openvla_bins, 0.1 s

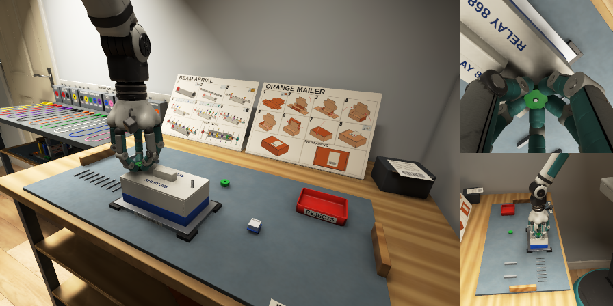R -211 24 520, -5 92 38, -81 -26 52, 19, tips 0 -18 146, 16 -5 146, 9 14 146, -10 15 146, -17 -6 146. Base. Camera 338, 5 -92 -38

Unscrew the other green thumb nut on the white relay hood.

128 128 128 130 91 113 7 128 128 128 128 128 128 128 128 128 128 128 128 128 128 128 128 128 128
